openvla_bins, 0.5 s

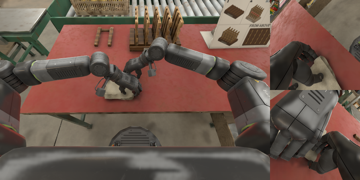R -12 -69 586, 0 46 89, -100 -9 5, 28, tips 15 25 125, 21 68 126, 4 69 126, -13 69 122, -28 71 109. L -25 17 541, 1 46 89, -100 -8 5, 43, tips 15 -18 124, 21 -76 125, 4 -76 125, -12 -77 121, -28 -79 109. Base. Head 0 57. Camera 1310, 0 -46 -89

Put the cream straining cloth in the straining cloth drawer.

129 130 132 128 128 128 76 128 128 128 128 128 128 128 128 128 128 128 128 128 128 128 128 130 132 128 128 128 116 128 128 128 128 128 128 128 128 128 128 128 128 128 128 128 128 128 128 128 128
